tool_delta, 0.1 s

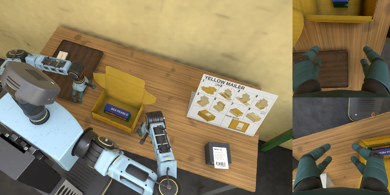R 128 1116 383, 0 100 0, -86 0 52, 50, tips 19 -33 131, 19 33 131, -19 33 131, -19 -33 131. L -235 1166 643, 1 100 0, -36 1 -93, 105, tips 18 61 131, 19 -61 131, -19 -61 131, -19 61 131. Base. Camera 2085, 9 88 47, 99 -10 0

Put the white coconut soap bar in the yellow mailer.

R500500500500500500499t500500500i500500500m500499500r500500500 L416462501499498499500i500499500m500500500r500500500 B500500500
